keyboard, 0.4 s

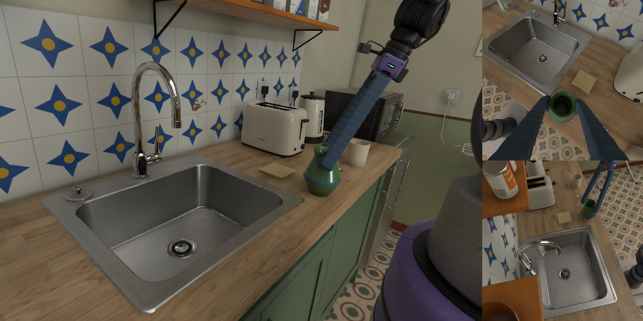R 276 273 767, -35 93 9, 24 -1 97, 81. Camera 567, 2 37 93, 100 -6 0

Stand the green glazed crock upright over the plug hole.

> a4 r25 s1 x9
